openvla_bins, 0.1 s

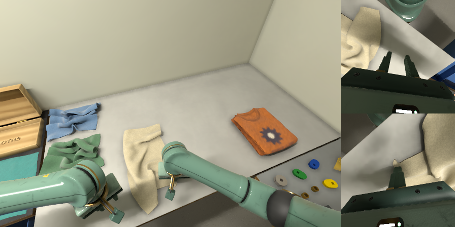R 14 253 633, -1 60 80, -100 3 -3, 0. L -195 276 505, -4 62 78, -77 48 -42, 36. Base. Head -6 49. Camera 1459, 0 -66 -75

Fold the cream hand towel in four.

133 128 128 128 126 123 6 128 128 128 128 128 128 82 128 128 128 128 128
